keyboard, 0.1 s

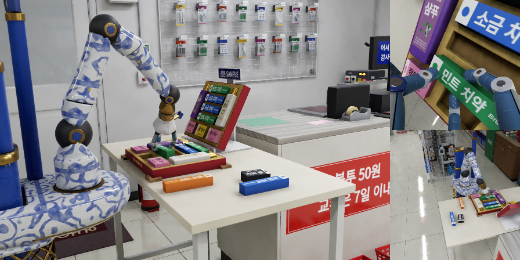R -149 365 1483, -21 86 46, 33 50 -80, 41, tips 0 -36 146, 22 10 147, -22 12 147. Base. Camera 436, -1 20 98, 100 3 0

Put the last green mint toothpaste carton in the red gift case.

> i1 x15
